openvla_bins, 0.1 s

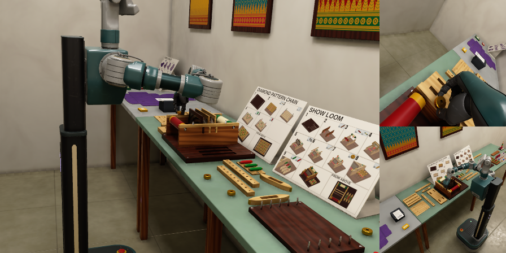R -49 -75 1911, -5 97 25, -56 -23 79, 10, tips 9 29 125, 20 64 126, 6 44 69, -10 42 62, -22 40 56. Base. Camera 1348, 5 -97 -25

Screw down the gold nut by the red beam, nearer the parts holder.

128 128 128 128 128 128 0 128 129 128 128 128 128 128 128 128 128 128 128 128 128 128 128 128 128
